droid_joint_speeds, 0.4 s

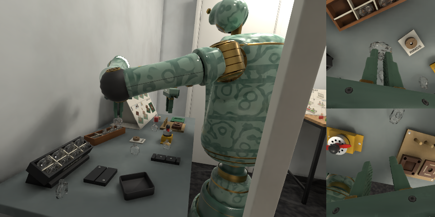R joints 80 21 -79 120 123 -128 99, 356 -46 137, 0 -1 -100, 68 -73 1, 30. L joints 75 40 -67 100 121 -127 64, 491 201 133, -2 0 -100, -60 -80 1, 11. Torso joints 320. Base. Camera -20 809 343, 42 -88 -21, -89 -45 8

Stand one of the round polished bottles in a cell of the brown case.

[-0.06, -0.75, -0.08, -0.30, -0.02, -0.17, -0.46, 0.73, 0.17, -0.30, -0.07, -0.78, -0.16, 0.15, 0.63, 1.00, -0.001, 0.000, 0.000, 0.000]
